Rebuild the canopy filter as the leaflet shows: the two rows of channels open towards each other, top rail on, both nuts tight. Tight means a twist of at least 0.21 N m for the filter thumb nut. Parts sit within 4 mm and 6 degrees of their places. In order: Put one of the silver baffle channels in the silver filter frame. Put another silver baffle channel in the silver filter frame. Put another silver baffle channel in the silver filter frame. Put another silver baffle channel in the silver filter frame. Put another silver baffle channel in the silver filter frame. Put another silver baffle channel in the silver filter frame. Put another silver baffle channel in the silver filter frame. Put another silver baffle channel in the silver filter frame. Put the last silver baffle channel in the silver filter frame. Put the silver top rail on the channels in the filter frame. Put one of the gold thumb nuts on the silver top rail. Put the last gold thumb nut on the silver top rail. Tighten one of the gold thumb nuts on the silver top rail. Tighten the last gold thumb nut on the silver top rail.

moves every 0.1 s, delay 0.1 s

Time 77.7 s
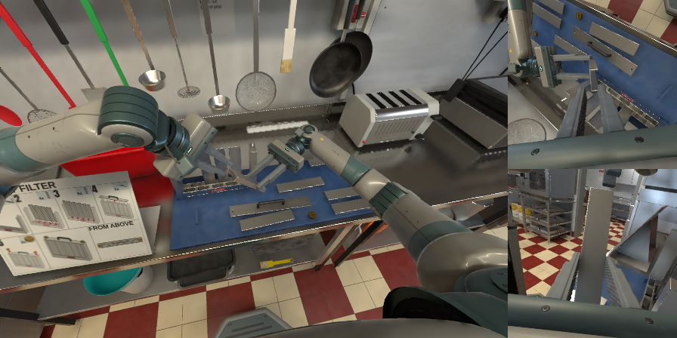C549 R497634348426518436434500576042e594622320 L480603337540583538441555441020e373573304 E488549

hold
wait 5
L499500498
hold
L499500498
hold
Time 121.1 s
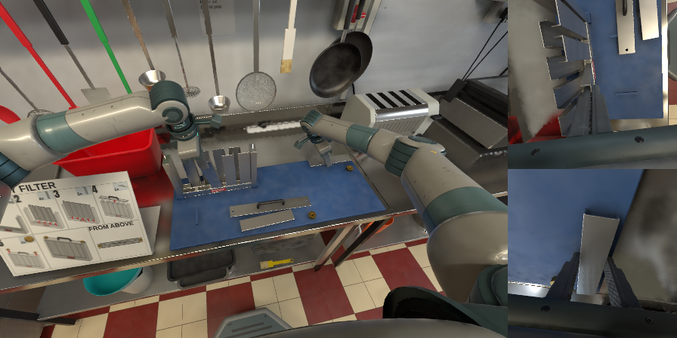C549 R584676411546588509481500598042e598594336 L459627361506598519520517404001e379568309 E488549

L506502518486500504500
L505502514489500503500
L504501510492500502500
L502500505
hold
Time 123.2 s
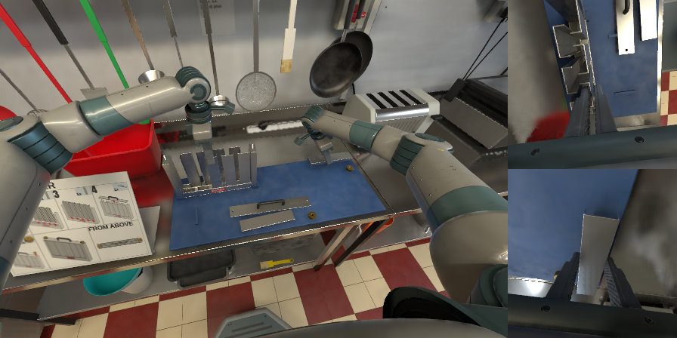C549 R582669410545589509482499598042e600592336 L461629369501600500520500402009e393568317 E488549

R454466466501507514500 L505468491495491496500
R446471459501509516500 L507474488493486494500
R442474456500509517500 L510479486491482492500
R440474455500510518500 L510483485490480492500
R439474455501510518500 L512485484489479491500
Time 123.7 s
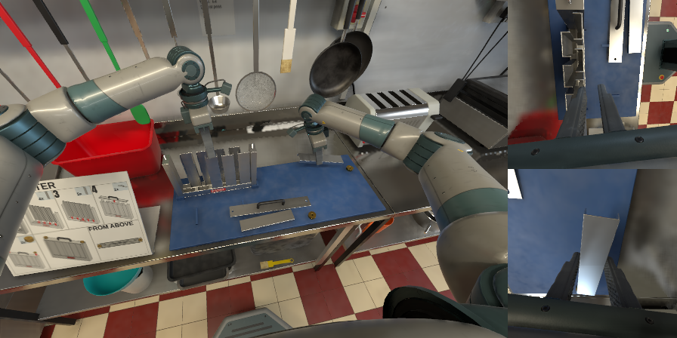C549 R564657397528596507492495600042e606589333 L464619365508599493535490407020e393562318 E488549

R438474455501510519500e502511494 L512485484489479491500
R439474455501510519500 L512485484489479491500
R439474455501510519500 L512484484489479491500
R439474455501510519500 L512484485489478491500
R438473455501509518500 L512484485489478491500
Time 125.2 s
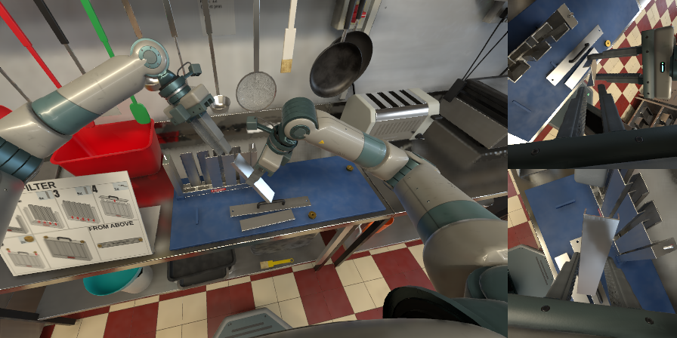C549 R495628349461591515534499594042e598603332 L478603351553582480577443470020e382569311 E488549

R491495492
hold
hold
hold
L501501498
L503504498
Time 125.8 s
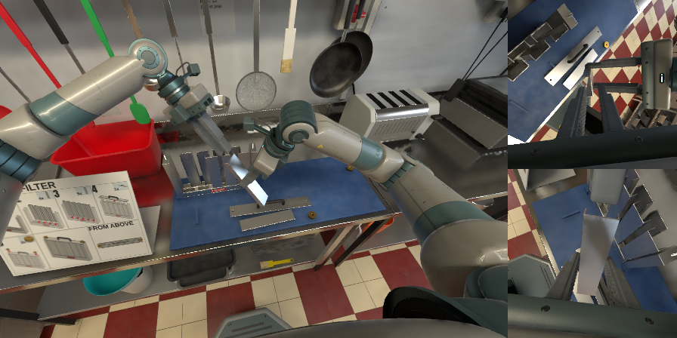C549 R492626346458589516536501593042e595605332 L479602351554582480577443471020e381570310 E488549

L506508497499500500500
L508512496
L511516495
L513519494500501500500
L513520494
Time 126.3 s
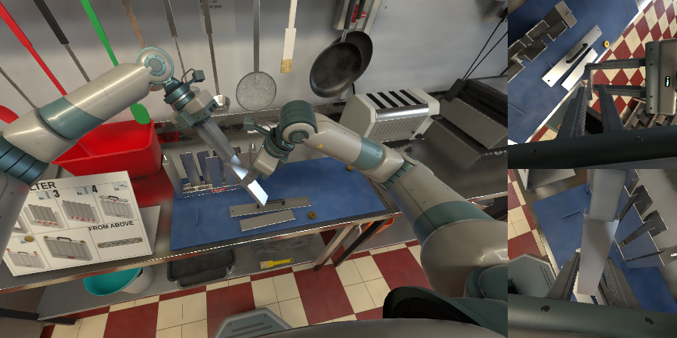C549 R492626346458589516536500593042e595605332 L481607350554582479577442472020e382572311 E488549

L512518494
L508513495
hold
hold
L501500498500500500480
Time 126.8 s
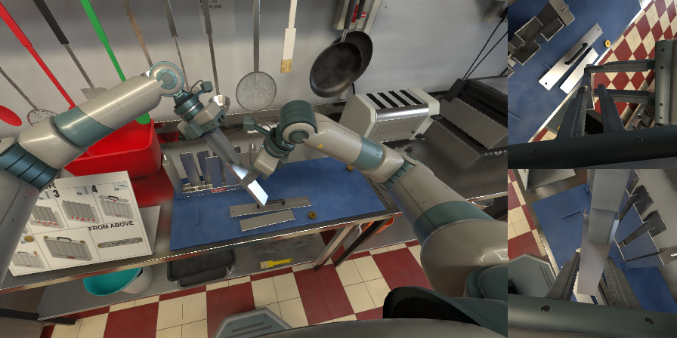C549 R492626346458589516536500593042e595605332 L485612349554582479576442471020e384576311 E488549

hold
hold
hold
R499499499501500500523
hold
hold
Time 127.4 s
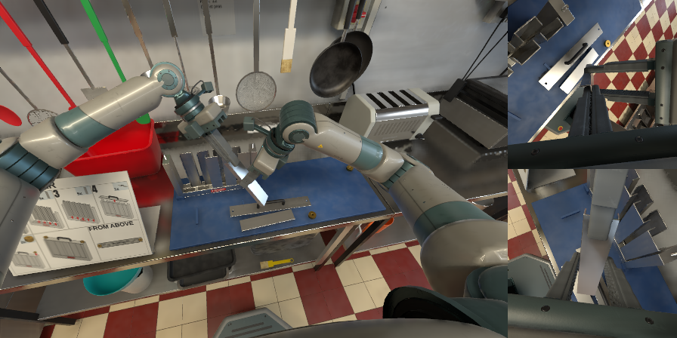C549 R492626346458589516536500593050e595605332 L485613349553582479576443471001e384576311 E488549

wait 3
R501498498
R503493497
R506487496 L499498499
R512482494500498500500 L497498500502502501500
R517484491500495499487 L494498501504504502500
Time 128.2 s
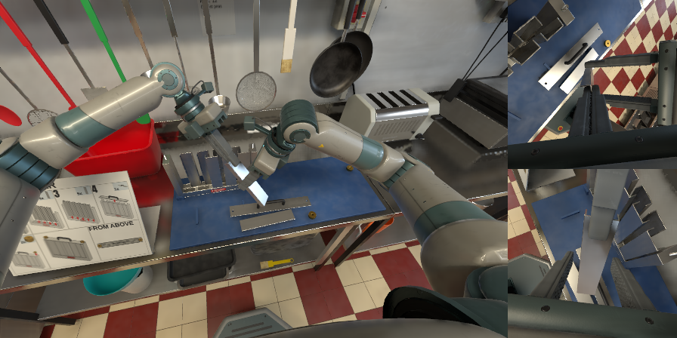C549 R493625346458589516536500593065e596604332 L485613349553582479576443471001e384576311 E488549

R519504488500488498500 L489497503508509505500
R519528485499481497500 L484497504511513507500
R519549483499477496500 L479497504514517509500
R518560483499474496500 L477498504515518509500
R518563483500474496500 L475499502516519510500
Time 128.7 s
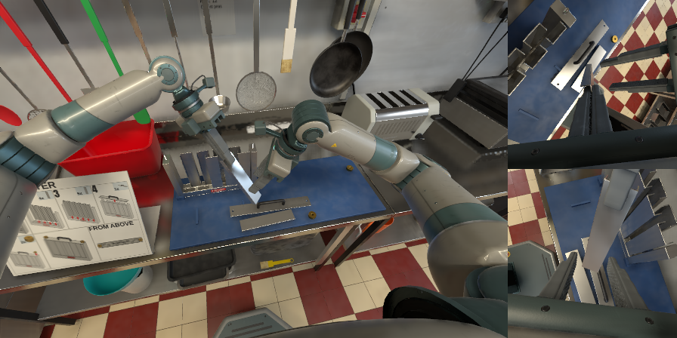C549 R499629342458590509520499598052e604604328 L481612350546587482575451456001e384572312 E488549

R518564483500473496500 L475500501516519510500
R517559483500475496500 L474501499517519510500
R516553485500478496500 L474502499517519510500
R511538489500484497500 L472504497516520510500
R507524493 L472506495516520510500
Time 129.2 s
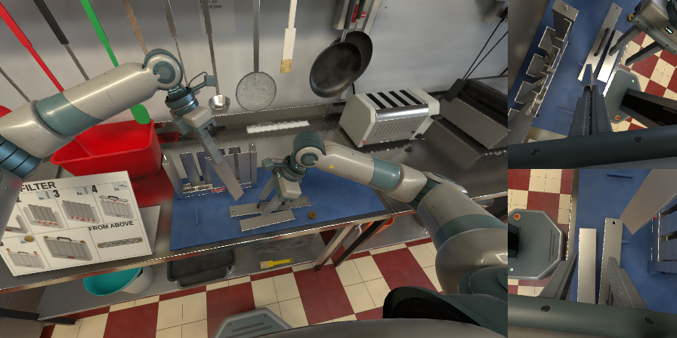C549 R506653336463593494485500599052e611610319 L471613351530595493565474429001e381567311 E488549

R503511496500495499500 L471507494516520510500e481492488
L470508493516519510500
L469509492516519510500
L468511491516519510500
L467512491515519510500
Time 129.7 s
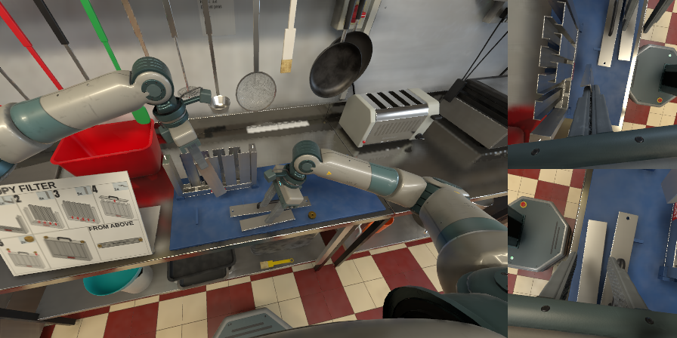C549 R508660335465593491476500597052e612612317 L460616350516598508546500411001e374564306 E488549

L468513491514518509500
L473511492512515507500
L480508493509511505500
L488504495
L495501497502503502500
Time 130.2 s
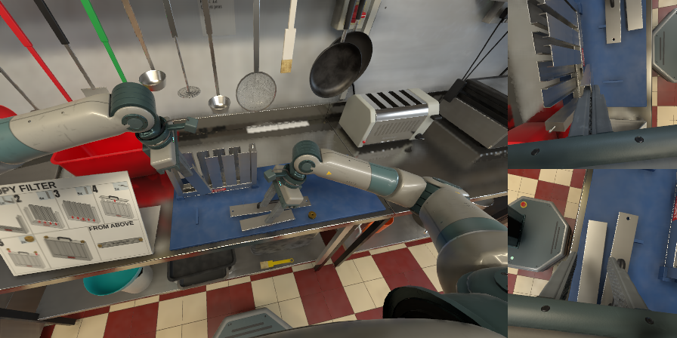C549 R508660335465593491476500597052e612612317 L448621347509597524523521405001e365565298 E488549

hold
hold
L500499499
R500499499
L500499498501500500500
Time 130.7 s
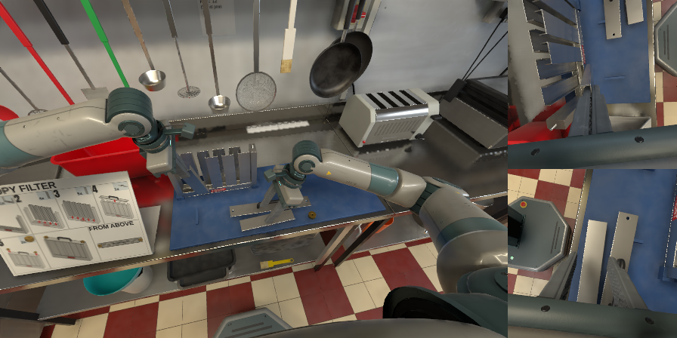C549 R508660335465593491476500597052e612612317 L447622347507596525520523405001e364566297 E488549

hold
hold
R501499499 L500499499
hold
hold
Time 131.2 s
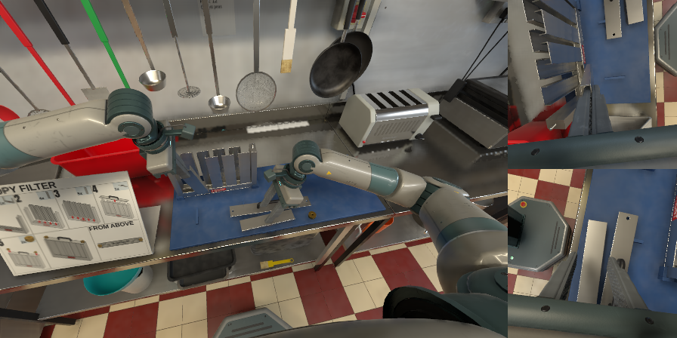C549 R508660335465593491476500597052e612612317 L447622347507596526520524405001e364566297 E488549

hold
R499501499 L499499503
R499503499 L498501508
R497506498 L497503516
R495509498 L496505523
R494512498 L495507524
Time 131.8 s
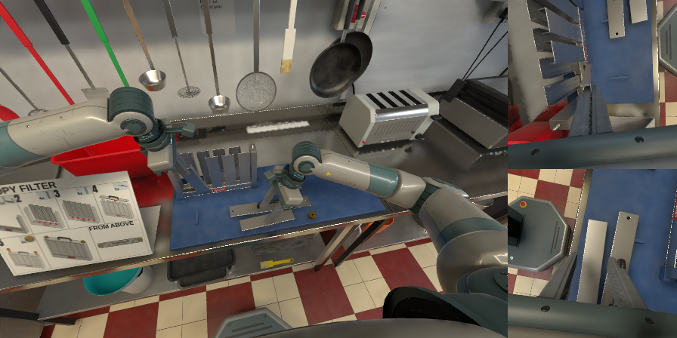C549 R508661335465593491476500597052e612612317 L446622350508596526520524405001e364566298 E488549

R493514498 L496509520
R493515497 L497510512
R493517497 L499509504
R493518496 L498506498
R492519497 L497503494
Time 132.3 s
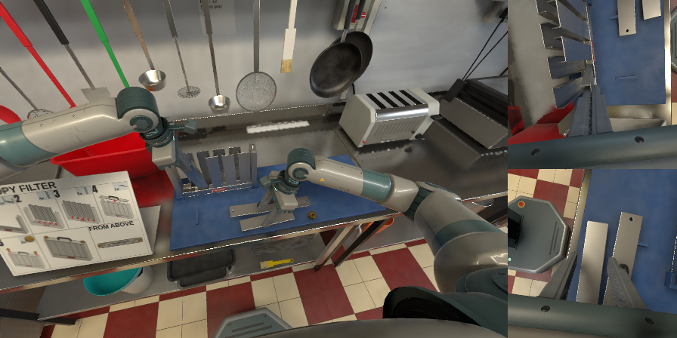C549 R505667334465593491476501597052e610615316 L445626356507596526520524405001e366568299 E488549

R492520497 L495501493500500500500
R492520497 L496500495498500500500
R493517497 L499499502494500501500
R495512498 L502499510489500503500
R497506498 L504500517486500505500
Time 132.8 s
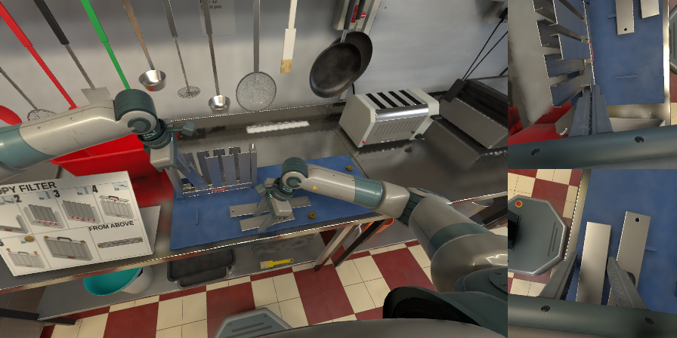C549 R502675333465593491476501597052e607619315 L444627356508597524520522405001e365569298 E488549

R499503499501500500460 L506501520485500505500
R500501499501500500460 L507502520485499505500
R500500499501500500460 L506502519486499505500
L505502515489500504500
L504501510492500503500
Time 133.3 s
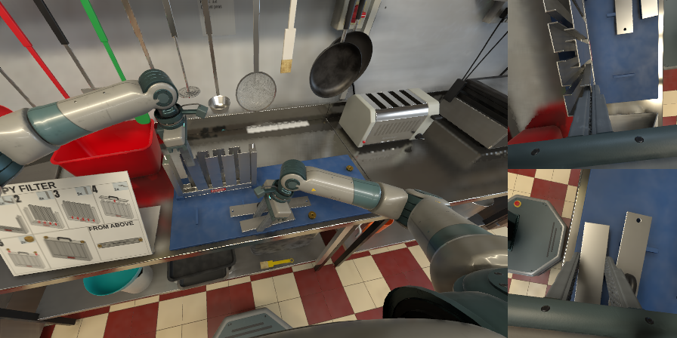C549 R502676333465593491476500597042e606620314 L447628364502600505520505402001e376566308 E488549

L502501505
hold
hold
hold
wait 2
L500498499499500500500
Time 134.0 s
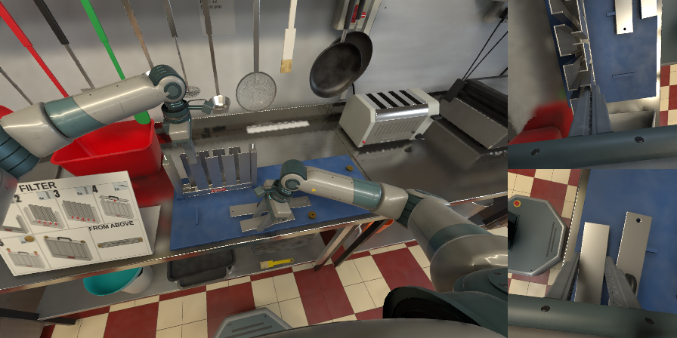C549 R502676333465593491476500597042e607620314 L447628366501600500520500402001e382566311 E488549

hold
hold
hold
R500494499 L500501498
R500487499500501500500 L499504498
R498474500500502502500 L499509498
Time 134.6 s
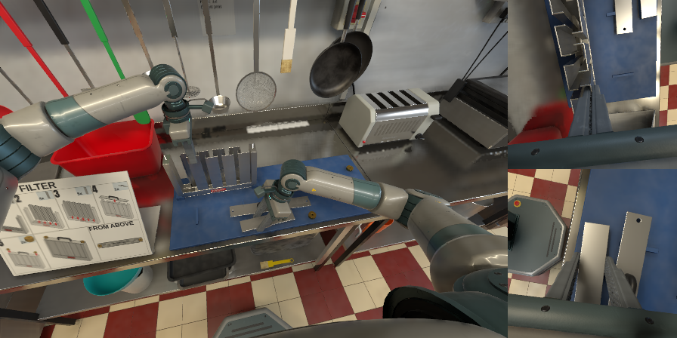C549 R502676333465593491476500597042e607620314 L447628366500600500520500402001e382565312 E488549

R496463501500503504500 L499512498500500500514
R494457504500506508500 L500511498500500500508
R491456506501509512500 L500506499
R489457510501512516500 L500500499e501497501
R487458511501513519500 L500493499
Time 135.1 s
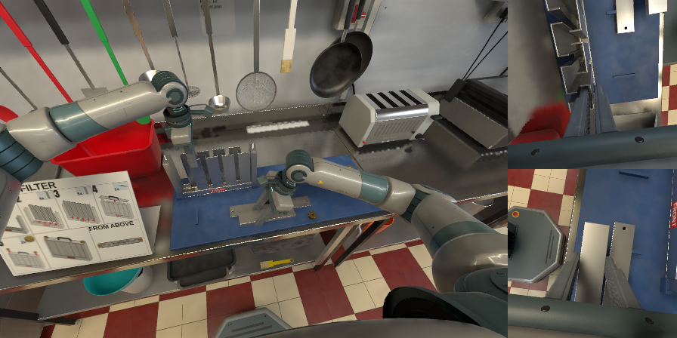C549 R500663335458591494482498598042e609617315 L447632366500600500520500402008e382568311 E488549

R486459511501514521500 L501481498499499499500
R486459512502515521500 L502471497499498499512
R486460512502515521500 L504467495497495497500
R487459513502515521500 L508469493494491495500
R487459513502515521500 L512476491491487493500
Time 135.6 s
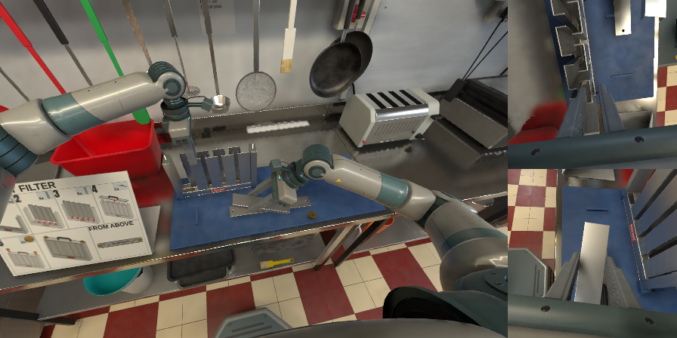C549 R495647339436576506502494600042e616617309 L448625366502600499521498402020e382563312 E488549

R487459513502515521500 L515483489489484491500
R487459513501515521500 L517487489488482490500
R488459513501515521500 L518489488487481489500
R489462512501514519500 L518488488487481489500
R491467510502512517500 L519488487487481489500
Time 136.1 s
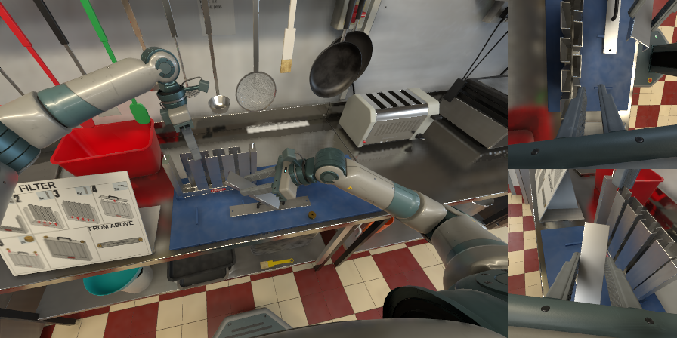C549 R490632345420556522524497597042e619622301 L454618363515598487540482410020e383563313 E488549

R494476507502509512500 L519488488487481489500
R496485504501506508500 L519489488487480489500
R498492501 L519488489487480489500
L519488489487480489500
R499497499 L519487489487481489500e494511494
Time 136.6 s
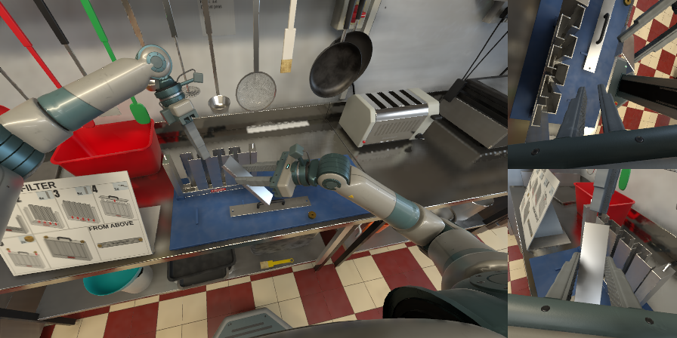C549 R488623348415542532535500594042e617627296 L461614359534591476558460429020e383567312 E488549

L518488489487481489500e492510493
L519487490487481489500
L519487490487481489500
L518487490488481489500
L517488491489482489500
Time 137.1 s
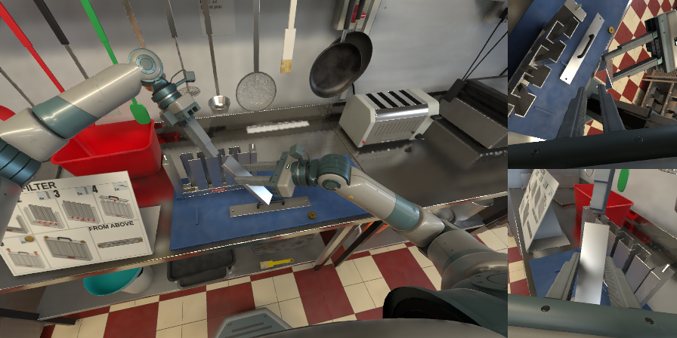C549 R488622348415541533536500593042e617628296 L469610355553580473566441454020e379571309 E488549

L513489493491485491500
L510492494493489493500
hold
hold
hold
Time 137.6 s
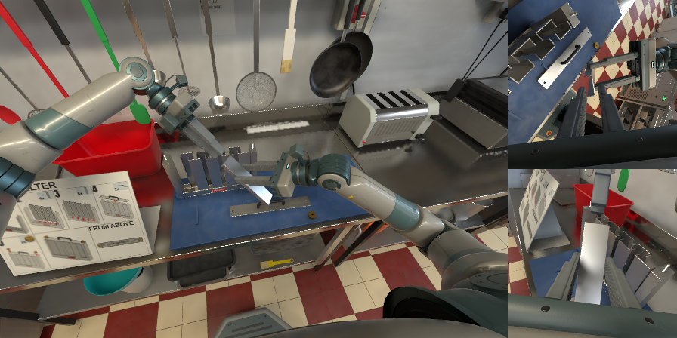C549 R488622348415541533536500593042e617628296 L474606353566571475566429474020e376576306 E488549

hold
hold
L501501498
L503503497
L507506496500501500500
L511510495
